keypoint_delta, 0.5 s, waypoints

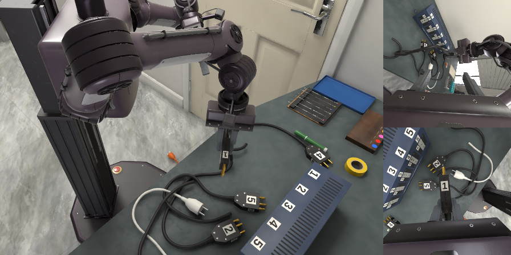R 91 614 511, -5 99 -15, -99 -4 12, 19. L 37 518 728, 23 42 -88, -19 -87 -46, 74. Camera 1609, 1 73 68, 100 -1 0

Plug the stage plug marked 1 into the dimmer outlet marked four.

R482577469530489480570492455 L500500499
